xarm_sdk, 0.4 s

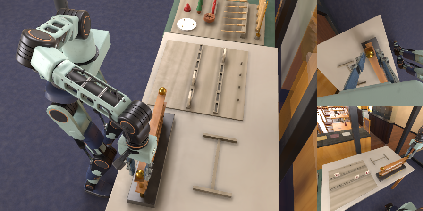R 400 -460 205, 0 0 -100, -99 13 0, 38. Base. Camera 565 -934 1145, -14 62 -77, 98 22 0
arm.set_servo_cartesian([400.0, -460.3, 205.1, 179.8, 0.0, -97.5])
arm.set_gripper_position(237)
base.move(0.0, 0.0, 0.0)

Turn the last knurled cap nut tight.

arm.set_servo_cartesian([398.1, -460.2, 205.3, 179.9, 0.0, -58.1])
